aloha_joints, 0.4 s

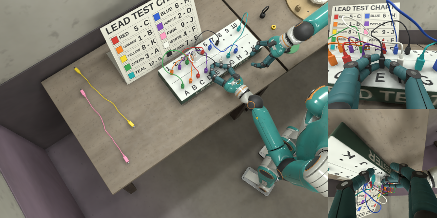R joints 69 70 -69 129 51 -49 -52, 446 -112 86, 41 44 -80, -73 68 0, 35, tips 0 -27 145, 12 26 147, -12 26 147. L joints 16 -7 -21 99 -48 -22 127, 558 20 68, 98 -18 -8, -18 -98 -5, 8, tips 0 12 144, 12 -14 146, -12 -13 146. Torso joints 456. Base. Camera 328 643 1351, 21 -24 -95, -77 -64 0
[0.288, -0.115, -0.369, 1.729, -0.831, -0.389, 2.215, 0.07, 0.000, 0.012, 0.144, 0.012, -0.014, 0.146, -0.012, -0.013, 0.146, 1.201, 1.228, -1.203, 2.252, 0.893, -0.849, -0.913, 0.28, 0.000, -0.027, 0.145, 0.012, 0.026, 0.147, -0.012, 0.026, 0.147, 0.456, 0.000, 0.000, 0.000]

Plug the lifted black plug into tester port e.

[0.298, -0.096, -0.381, 1.710, -0.862, -0.400, 2.271, 0.00, 0.000, 0.000, 0.139, 0.012, -0.003, 0.142, -0.012, -0.001, 0.141, 1.206, 1.229, -1.201, 2.249, 0.899, -0.848, -0.917, 0.28, 0.000, -0.027, 0.145, 0.012, 0.025, 0.147, -0.012, 0.026, 0.147, 0.455, 0.000, 0.000, 0.000]
